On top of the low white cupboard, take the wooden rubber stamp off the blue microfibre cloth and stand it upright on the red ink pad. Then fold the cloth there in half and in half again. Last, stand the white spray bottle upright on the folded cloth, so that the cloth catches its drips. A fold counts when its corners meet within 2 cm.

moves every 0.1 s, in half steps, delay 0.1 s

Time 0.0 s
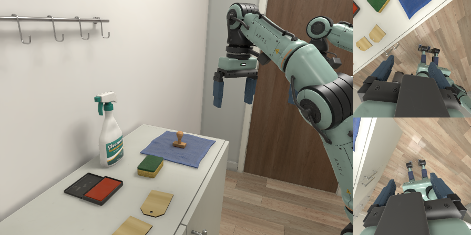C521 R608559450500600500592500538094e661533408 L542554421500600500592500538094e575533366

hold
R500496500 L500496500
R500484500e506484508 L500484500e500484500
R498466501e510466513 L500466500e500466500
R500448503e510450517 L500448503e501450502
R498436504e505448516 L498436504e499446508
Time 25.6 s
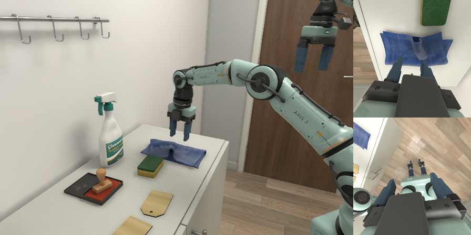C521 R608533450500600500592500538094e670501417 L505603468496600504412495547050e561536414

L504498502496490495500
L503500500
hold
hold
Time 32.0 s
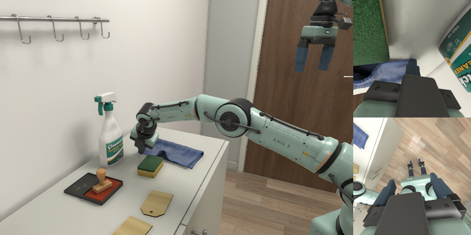C521 R608533450500600500592500538094e670501417 L467621472480585549410464526000e540557404

L497504517503502508500
hold
L500506503
hold
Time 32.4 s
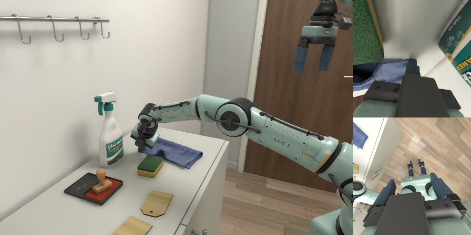C521 R608533450500600500592500538094e670501417 L466621474477583551412460526000e541556404

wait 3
Le493506490
hold
Le488506484
L501498502498502497500
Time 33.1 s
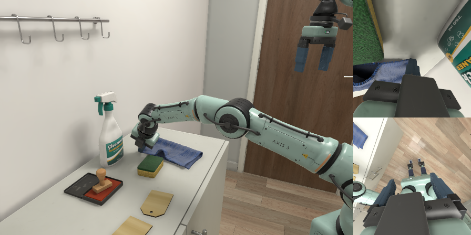C521 R608533450500600500592500538094e669501417 L466621474477583551412460526000e540557403

L504482499491506492500
L518464494483510487500
L541446482475514483500
L566444471472518479500
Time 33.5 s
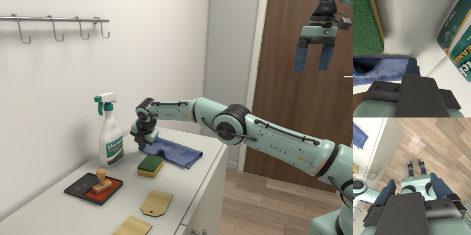C521 R608533450500600500592500538094e669501417 L468617473484587546411467532000e539561403

L581456465468520477500
L586472461467520475500
L584480465469518478500
L573484468476514481500
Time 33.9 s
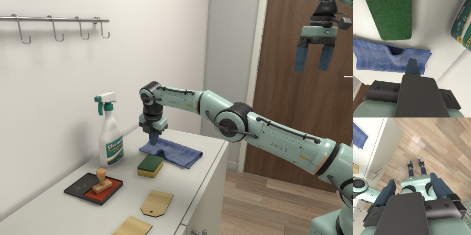C521 R608533450500600500592500538094e669501417 L482610467501596529413487547000e541561406

L558486474481512484500
L539492481487508490500
L518496491
hold
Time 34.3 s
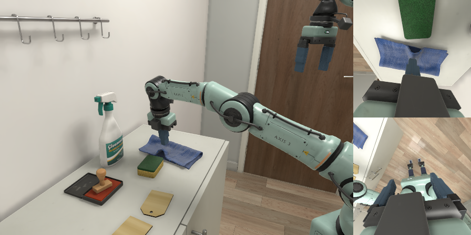C521 R608533450500600500592500538094e669501417 L491608463511598518416500554000e543554407

L502500499499500498500
hold
hold
hold
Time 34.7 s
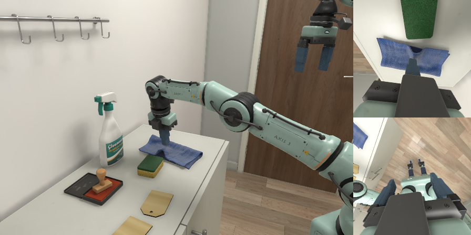C521 R608533450500600500592500538094e669501417 L492607463512598517416501554000e544554407

L494526502
L491548504
L491560504
L495548504
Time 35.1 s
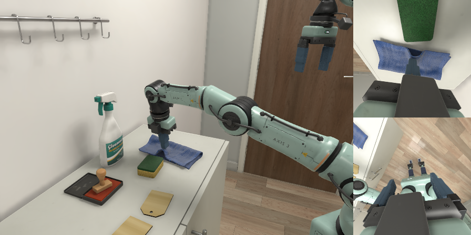C521 R608533450500600500592500538094e669501417 L491613463512598517416501554000e543557407

L498536501
L500530500
L500524500
L500518500500500500514
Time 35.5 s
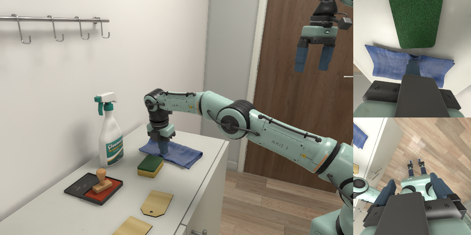C521 R608533450500600500592500538094e669501417 L490619464512598517416501554000e542559408

hold
hold
hold
L498502501500500500526
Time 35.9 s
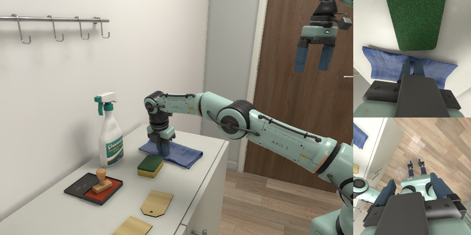C521 R608533450500600500592500538094e669501417 L490621464512598518416501554014e542560408

hold
L500502500
hold
L500500500500500500528
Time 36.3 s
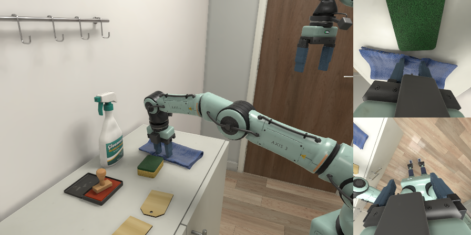C521 R608533450500600500592500538094e669501417 L490621464512598517416501554040e542560408

hold
hold
L500502500
L500502500500500500526
hold
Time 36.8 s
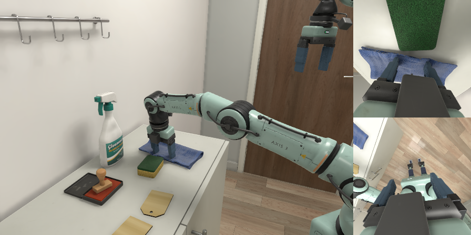C521 R608533450500600500592500538094e669501417 L490621464512598517416501554068e542560408

hold
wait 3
L500496500
L502480499
L506458501498500501490
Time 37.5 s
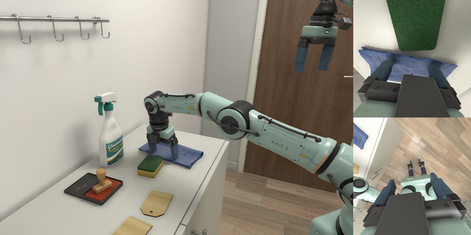C521 R608533450500600500592500538094e669501417 L490621464512598517416501554094e542560408

L518438504494500505490
L530428507489500508468
L540434510482500513500
L540448510477500517484
